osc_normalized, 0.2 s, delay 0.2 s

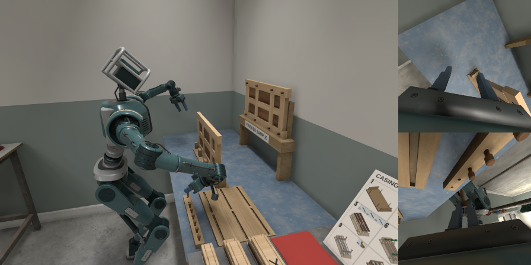R 303 -373 94, -55 54 -64, -71 -71 1, 11. L 407 402 294, 40 10 -91, 66 -72 21, 59. Base. Camera 175 -1278 692, 19 92 -33, 98 -22 -3

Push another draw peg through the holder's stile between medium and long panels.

[0.023, 0.085, -0.002, -0.008, -0.098, 0.015, 0.99, 0.000, 0.000, 0.000, 0.000, 0.000, 0.000, -0.07, 0.000, 0.000, 0.000]
